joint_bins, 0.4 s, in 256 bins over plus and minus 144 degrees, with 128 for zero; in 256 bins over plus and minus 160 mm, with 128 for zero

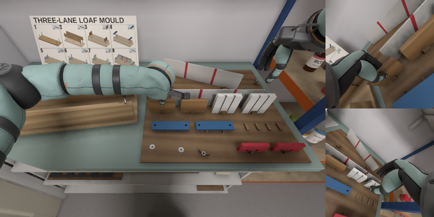R joints 101 89 -63 126 114 -104 104, 466 -256 251, 1 0 -100, 98 -18 1, 36, tips 12 15 104, 18 64 105, 3 64 105. L joints 94 36 -78 101 81 -98 118, 539 1 67, 0 0 -100, -100 0 0, 8, tips 13 -27 104, 18 -47 106, 4 -48 105. Torso joints 210. Base. Head 0 40. Camera 164 -1 468, 65 0 -76, 0 -100 0

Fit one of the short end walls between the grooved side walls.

128 128 128 128 128 128 128 115 128 128 128 128 128 128 128 128 128 130 129 129 128 131 126 128 0 128 128 128 128 128 128 128 128 128 128 128 128 128 128 128
